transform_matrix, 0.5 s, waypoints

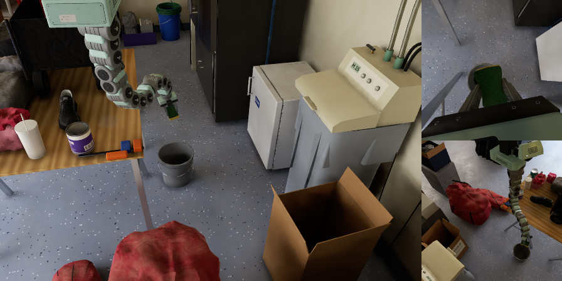R 530 -237 582, 26 -14 -96, 26 -94 21, 52. Base. Camera -1277 -349 1826, 77 -6 -64, -7 -100 1
matrix: 0.929 0.262 0.261 0.530 0.304 -0.942 -0.140 -0.237 0.209 0.210 -0.955 0.582; gripper: 0.052
base: 0.000 0.000 0.000

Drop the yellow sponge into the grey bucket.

matrix: 0.928 0.260 0.265 0.518 0.305 -0.942 -0.143 -0.238 0.213 0.214 -0.954 0.467; gripper: 0.050
